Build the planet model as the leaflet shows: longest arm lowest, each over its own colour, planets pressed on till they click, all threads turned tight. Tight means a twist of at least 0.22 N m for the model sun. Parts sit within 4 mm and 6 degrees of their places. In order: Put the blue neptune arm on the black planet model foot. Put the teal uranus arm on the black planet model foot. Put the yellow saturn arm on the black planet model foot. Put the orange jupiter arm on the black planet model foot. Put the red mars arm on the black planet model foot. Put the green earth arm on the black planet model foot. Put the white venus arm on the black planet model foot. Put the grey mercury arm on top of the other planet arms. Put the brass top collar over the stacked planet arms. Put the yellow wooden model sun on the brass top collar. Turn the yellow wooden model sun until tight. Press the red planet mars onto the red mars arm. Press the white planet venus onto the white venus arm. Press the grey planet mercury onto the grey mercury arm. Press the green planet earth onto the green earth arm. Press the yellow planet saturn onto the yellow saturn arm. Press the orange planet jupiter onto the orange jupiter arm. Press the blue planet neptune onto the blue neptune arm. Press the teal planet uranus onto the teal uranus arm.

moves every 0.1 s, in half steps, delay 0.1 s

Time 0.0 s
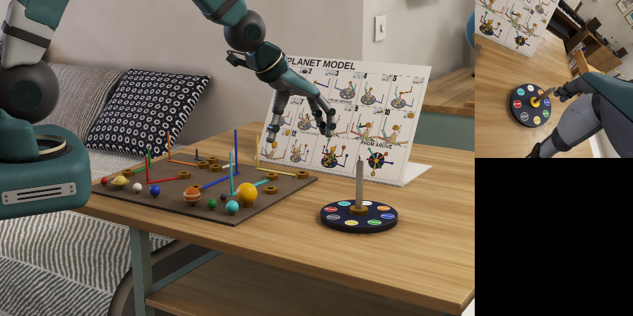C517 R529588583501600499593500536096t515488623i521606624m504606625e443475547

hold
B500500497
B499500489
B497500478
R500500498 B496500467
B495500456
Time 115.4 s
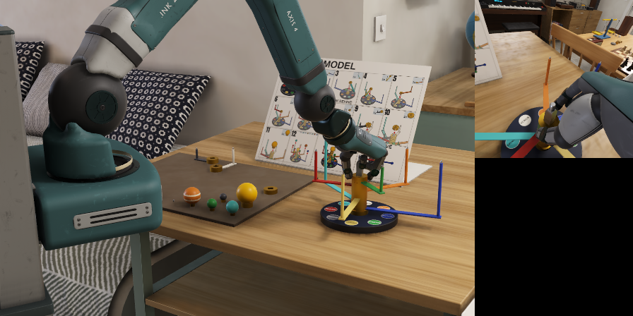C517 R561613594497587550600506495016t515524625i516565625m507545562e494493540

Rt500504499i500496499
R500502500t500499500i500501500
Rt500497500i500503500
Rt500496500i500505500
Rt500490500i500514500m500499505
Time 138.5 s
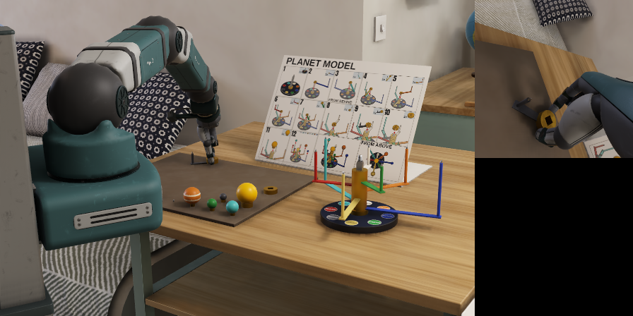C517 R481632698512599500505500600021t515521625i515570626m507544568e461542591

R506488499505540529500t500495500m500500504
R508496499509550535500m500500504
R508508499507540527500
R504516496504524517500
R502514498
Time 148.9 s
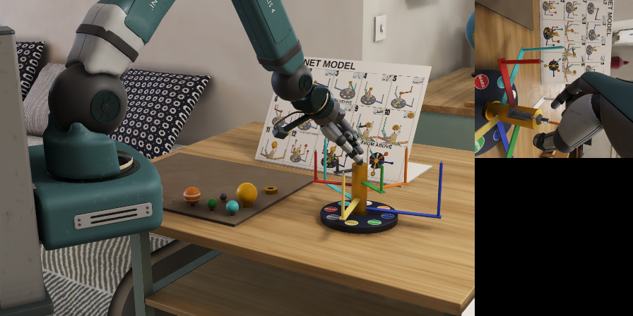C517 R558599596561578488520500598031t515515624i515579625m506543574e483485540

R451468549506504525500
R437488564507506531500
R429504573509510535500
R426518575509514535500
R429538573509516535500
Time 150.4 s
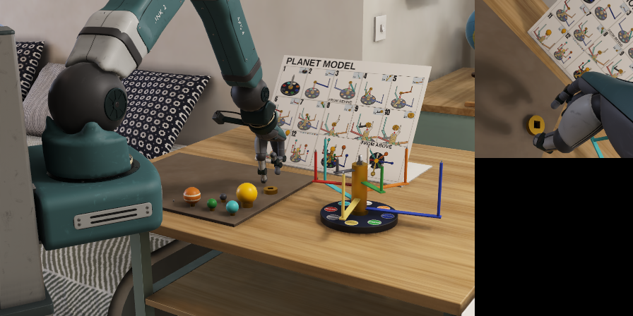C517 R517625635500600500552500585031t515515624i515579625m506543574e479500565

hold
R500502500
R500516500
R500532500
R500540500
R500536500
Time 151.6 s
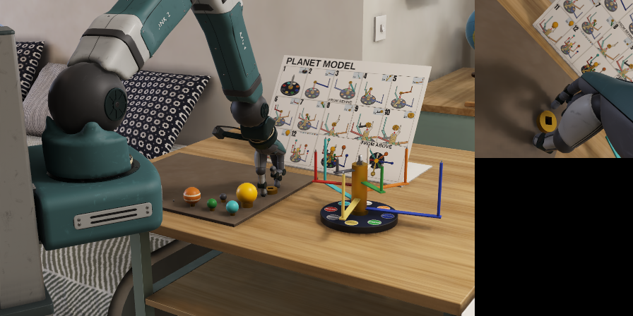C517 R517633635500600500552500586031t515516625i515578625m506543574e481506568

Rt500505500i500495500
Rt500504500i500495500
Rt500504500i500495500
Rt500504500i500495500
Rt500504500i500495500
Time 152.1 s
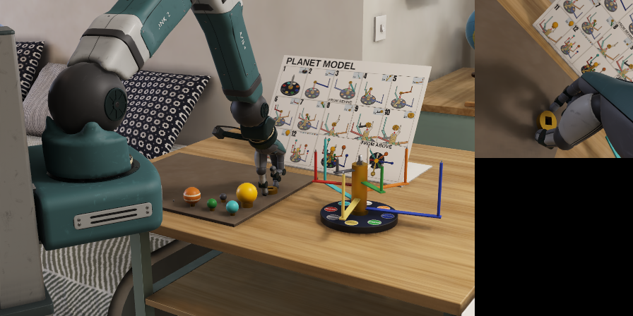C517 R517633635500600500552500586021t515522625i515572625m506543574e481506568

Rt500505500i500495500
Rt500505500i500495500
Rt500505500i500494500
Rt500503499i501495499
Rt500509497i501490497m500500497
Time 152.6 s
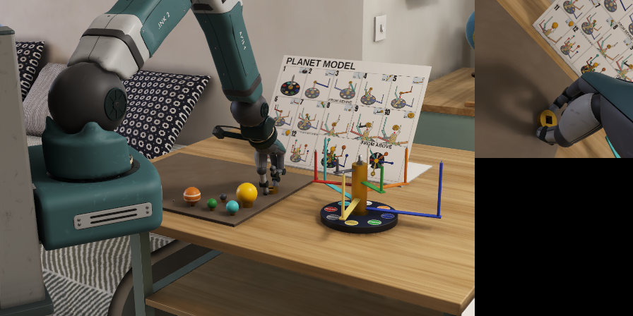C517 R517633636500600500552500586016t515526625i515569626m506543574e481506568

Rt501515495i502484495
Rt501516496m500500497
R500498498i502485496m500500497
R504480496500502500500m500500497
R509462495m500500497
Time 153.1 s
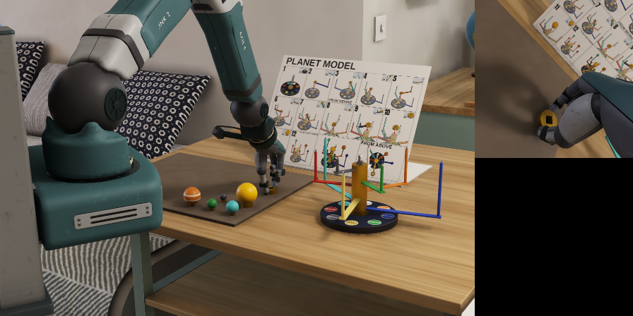C517 R517633635500600500552500585014t515526624i515567625m506543570e481506568

R513452487500504500500m500500497
R522452476500506500500
R537442467500510500500m500500497
R546434458500512500500
R553426451500514500500m500500497
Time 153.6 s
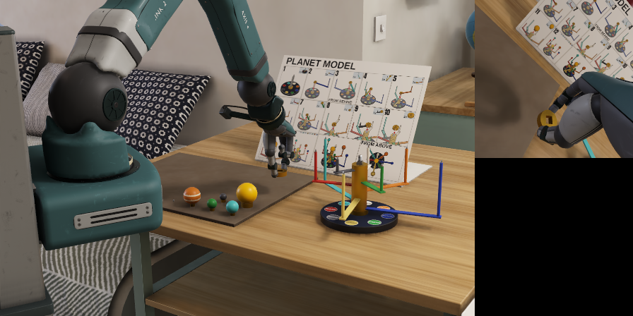C517 R525617629500600500558499581014t515527624i515567625m506544566e480495558

R553426449498514500500
R549434455498512500500
R542444460500512500500m500501499
R540456464500510500500
R538464465498510500500
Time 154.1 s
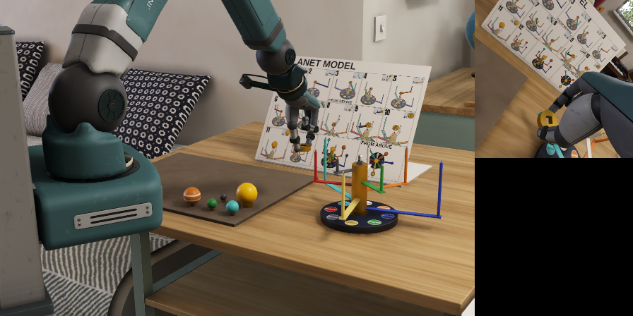C517 R536601617500600500567499574015t515527624i515567625m506544563e478486547

R538472465498510500500
R540476466500510500500
R540484462500510500500
R544490458500512500500
R553494451500514500500
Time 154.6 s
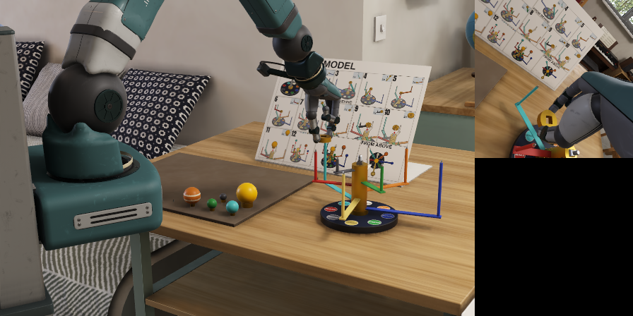C517 R545596609500600500573500569015t515527624i515567625m506544563e479484542

R562496444500516500500
R560498444500516500500
R553498449500514500500
R538508461498508500500
R524516476498504500500
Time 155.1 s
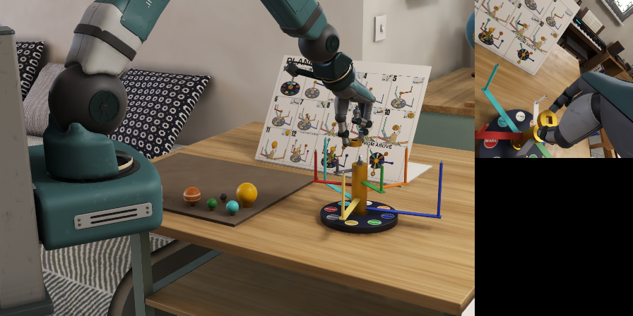C517 R559595596500600500581500558015t515527624i515567625m506544563e484484538

R513514487
R505504494500502498500
hold
hold
R498506500500500500500
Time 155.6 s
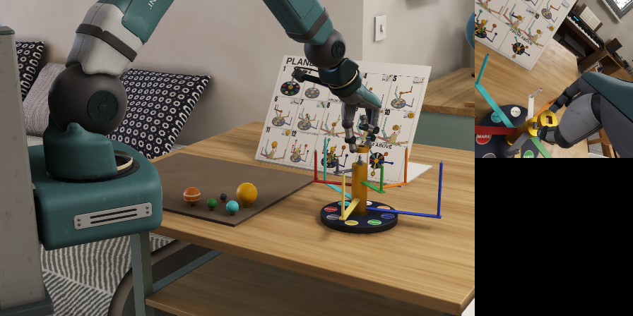C517 R561597594500600500582500557015t515527624i515567625m506544563e486486537

R496514500
R496518500
R498518500
R500516500
R500516500
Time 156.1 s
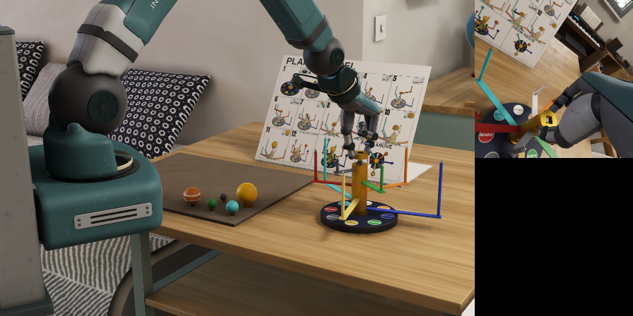C517 R561602594500600500582500557015t515527624i515567625m506544563e488487539

R500516500
R500514498
R500508498
hold
R500502500
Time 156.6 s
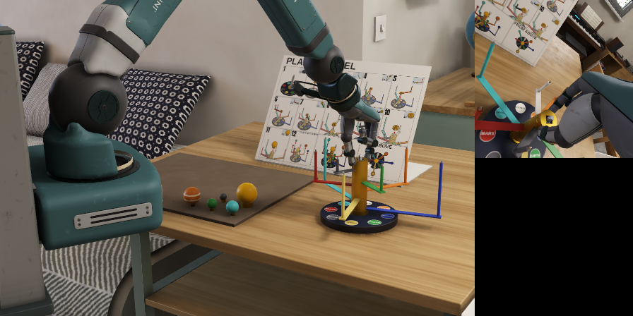C517 R561604594500600500582500557015t515527624i515567625m506544563e489488539

hold
Rt501512497i501489497
Rt500504499i500496499
Rt500499500i500501500
Rt500497500i500503500
Rt500495500i500505500
Rt500487500i500512500m500499505
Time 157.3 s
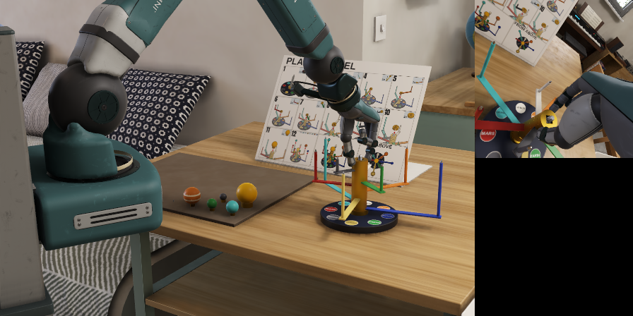C517 R561605594500600500582500557018t515524624i515570625m506544563e489488539

Rt500489500i500510500m500500506
Rt500493500i500506500m500500506
Rm500500506
Rm500499505
hold
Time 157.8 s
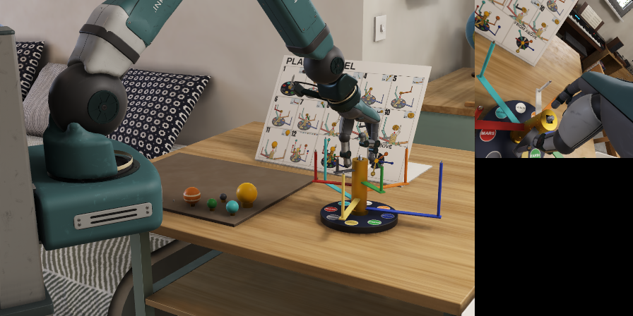C517 R561605594500600500582500557034t515514624i515580625m506544571e489488539

R500498500m500500502
R500494500
R498476500
R496456502498496500500
R481456508488482499500
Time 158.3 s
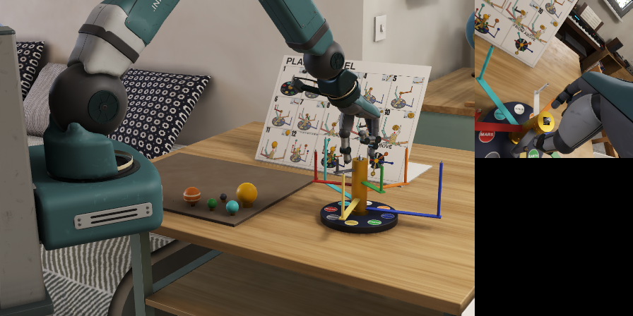C517 R560600594500600499582500558033t515514624i515580625m506543574e487486538

R466468515480468498500
R456490522474456497500
R447506525470448497500
R439516528466438497500
R429522531464430497500
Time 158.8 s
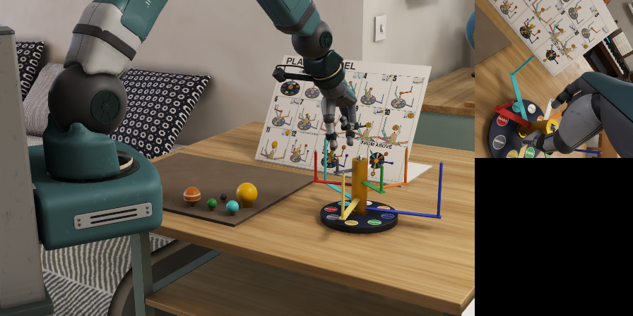C517 R550597598507598480556513582033t515514624i515580625m506543574e482484539

R418526532462420498500
R413526532460412498500
R411526531462408498500
R409528529466408499500
R409528527468406501500
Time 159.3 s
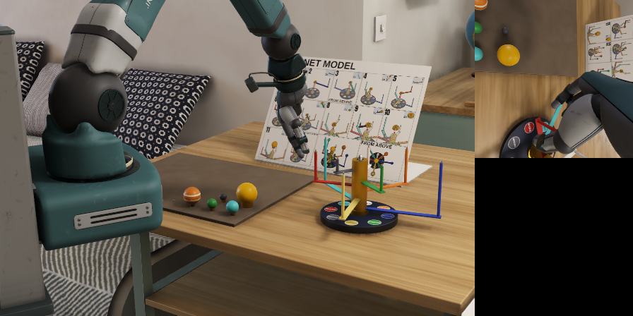C517 R530603605534586463487544589033t515514624i515580625m506543574e478486547

R409528525468406501500
R411526524472406503500
R414526520473406505500
R424526517477416506500
R440528514481432506500
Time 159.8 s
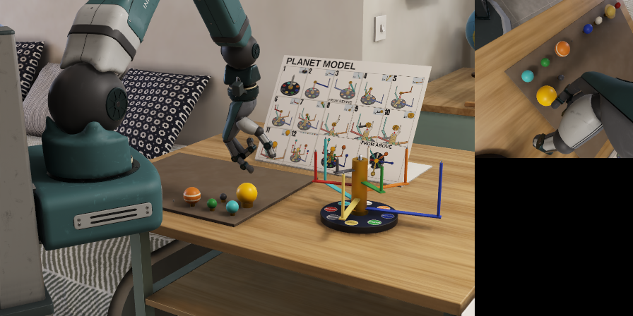C517 R508610611559579483428561535033t515514624i515580625m506543574e471489557

R463534508487456505500
R483538504494478503500
R494526499498492502500
R498510500500498500500
hold
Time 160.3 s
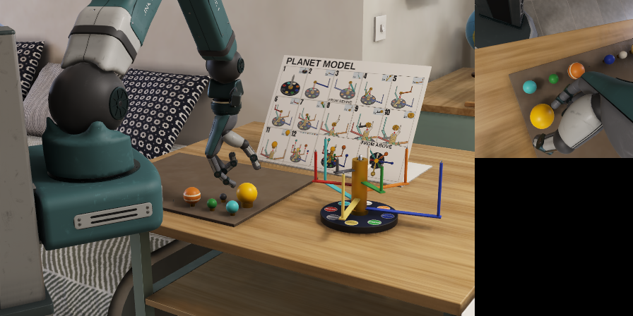C517 R501618614560580494420560508033t515514624i515580625m506543574e468494563

hold
R502518500t500495500i500505500
R502536500
R502544500t500495500
R500540500
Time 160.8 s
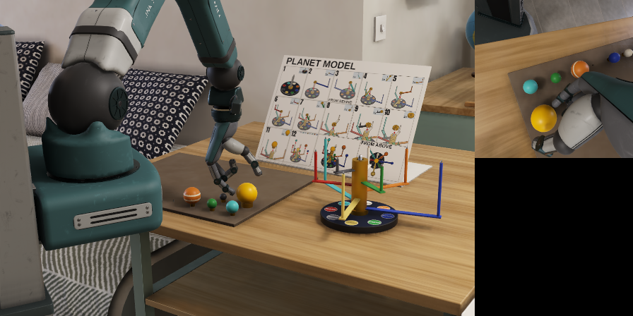C517 R501623614560580493420560508039t515510624i515584625m506543574e469496565

R500524500
hold
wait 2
Rt500506500i500495500
hold
Ri500495500
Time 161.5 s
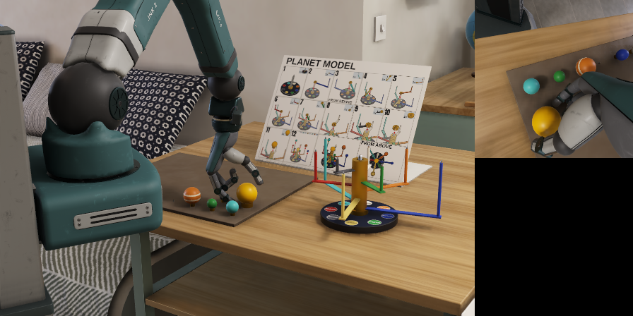C517 R501627614560580494421560508038t515511624i515583625m506543574e471499568

Rt500504500i500495500
Rt500503500i500495500
Rt500503500i500495500
Rt500504500i500495500
Rt500504500i500495500
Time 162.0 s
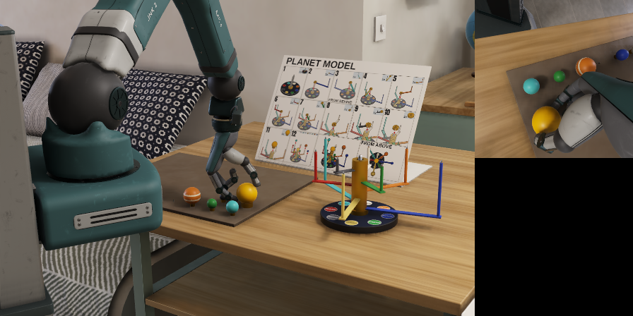C517 R501627614560580494421560508028t515517624i515575625m506543574e471499568

Rt500504500i500495500
Rt501502500i501497500
Rt501507499i501493499m500500498
Rt501512498i502488498m500500497
R502488500t500513498i501487497m500500497
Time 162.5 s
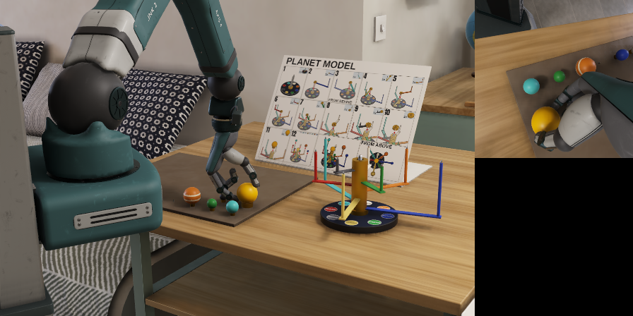C517 R501627614560580494421560508025t515518624i515573626m506543573e471499568

R506468499500498500500t500514498i501486497m500500497
R515452493500496500500i501486497m500500497
R525448488500494500500t501514497m500500497
R542442484500488500500m500500497
R556430477500484500500
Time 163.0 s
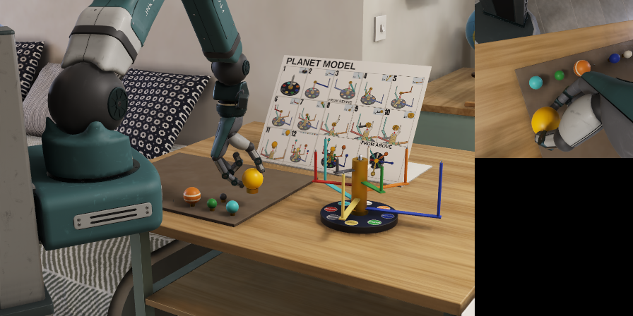C517 R505617612560580496420560505024t515519624i515572625m506544568e470494563

R565420472500482500500m500500497
R569416473500482500500
R569420475500482500500m500500497
R562428478500484500500
R558444478500484500500
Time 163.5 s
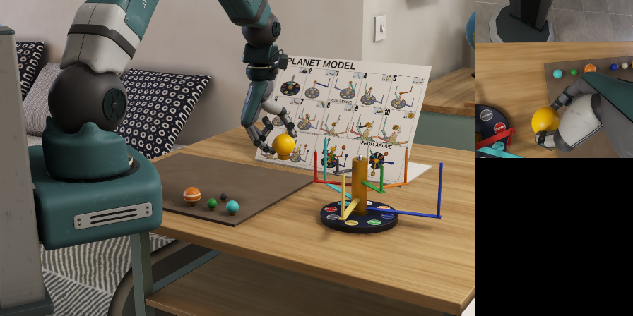C517 R524595605560580507421560491024t515519624i515572625m506544564e473485549

R560462478500484500500m500501499
R563480476500484500500
R560492478500484500500
R561498476500482500500
R567502474500480500500
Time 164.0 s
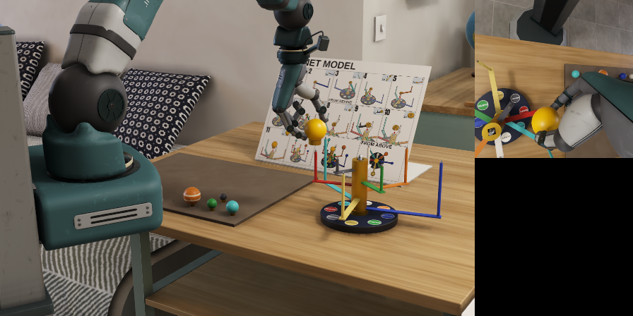C517 R539589600558580515423560480025t515519624i515572625m506545563e477485545

R573504473500480500500
R577504471500478500500
R569506475500480500500
R548508481500486500500
R525508488500492500500
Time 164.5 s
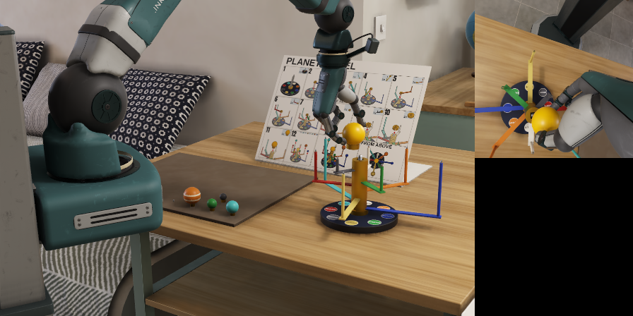C517 R557591594554580525428560466025t515519624i515572625m506545563e487489544

R511504495
hold
hold
hold
R500506502
R500514502
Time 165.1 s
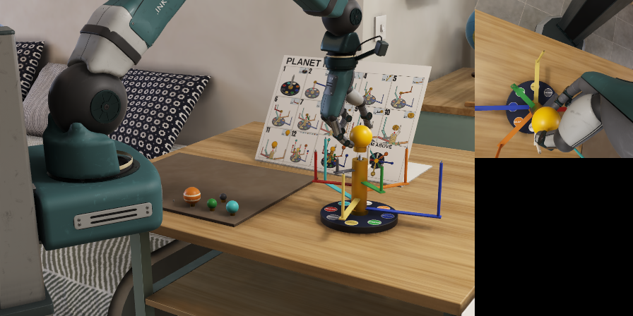C517 R559592593554580527428560464025t515519624i515572625m506545563e489491544

R500516502
R500512500
R500506500
hold
hold
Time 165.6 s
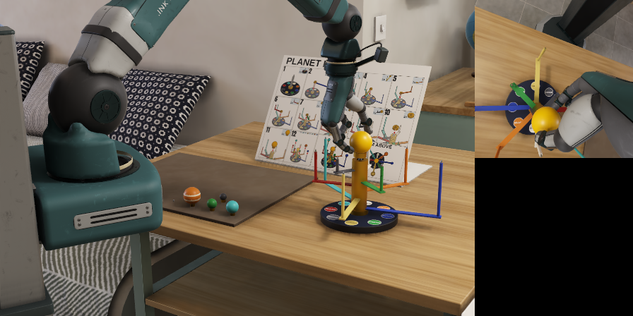C517 R559595593554580527428560464025t515519624i515572625m506545563e490492545

hold
R498500502500524498500
R497500506500554498500
R497500512500582500500
R500500516500600500500
R503500514500610500500
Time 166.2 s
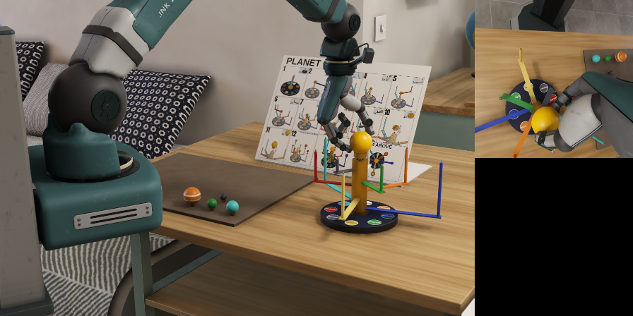C517 R559595594560580495420560507025t515519624i515572625m506545563e491495548

R507500515500614500500
R511500513500616500500
R513500511500616500500
R515500508500618500500
R518500506500616498500
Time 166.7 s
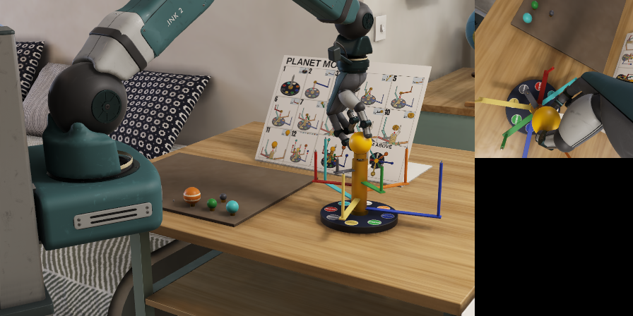C517 R560595595531580448459560568024t515520624i515573626m506545563e495501552

R518498502500616498500
R518498498500616498500
R517500494500616498500
R515500489500616498500
R513500487500616498500
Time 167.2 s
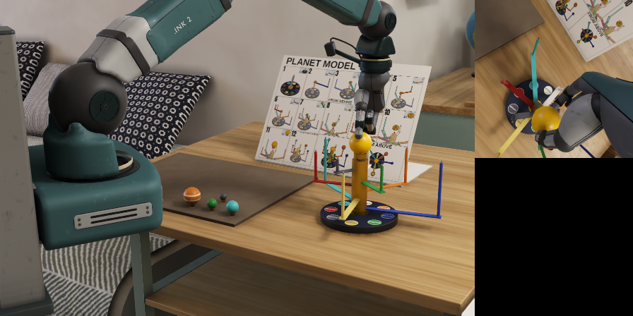C517 R562595595470580448540561569024t515520624i515573626m506545563e501508551

R512500485500616500500
R508498483500616500500
R504498482500616498500
R500500482500616498500
R496500482500616500500
